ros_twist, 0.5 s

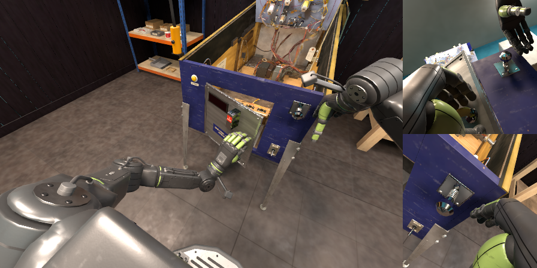R 584 -80 784, 0 0 -100, 100 0 0, 96, tips 15 -12 123, 21 106 124, 4 106 125, -13 107 122, -28 104 102. L 549 100 633, 93 -38 -1, -1 0 -100, 36, tips 15 -21 124, 21 -72 126, 4 -72 125, -12 -73 122, -28 -75 110. Camera 91 41 1126, 60 35 -72, 50 -87 0

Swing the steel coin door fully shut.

right_twist: {linear: {x: 0.000, y: -0.001, z: 0.000}, angular: {x: 0.00, y: 0.00, z: 0.00}}
right_gripper: {position: 0.096}
right_thumb: {thumb_x: 0.000, thumb_y: 0.000, thumb_z: 0.000}
right_index: {index_x: 0.000, index_y: 0.000, index_z: 0.000}
right_middle: {middle_x: 0.000, middle_y: 0.000, middle_z: 0.000}
right_ring: {ring_x: 0.000, ring_y: 0.000, ring_z: 0.000}
right_little: {little_x: 0.000, little_y: 0.000, little_z: 0.000}
left_twist: {linear: {x: 0.139, y: -0.042, z: 0.000}, angular: {x: 0.00, y: 0.00, z: 0.54}}
left_gripper: {position: 0.036}
left_thumb: {thumb_x: 0.000, thumb_y: 0.000, thumb_z: 0.000}
left_index: {index_x: 0.000, index_y: 0.000, index_z: 0.000}
left_middle: {middle_x: 0.000, middle_y: 0.000, middle_z: 0.000}
left_ring: {ring_x: 0.000, ring_y: 0.000, ring_z: 0.000}
left_little: {little_x: 0.000, little_y: 0.000, little_z: 0.000}
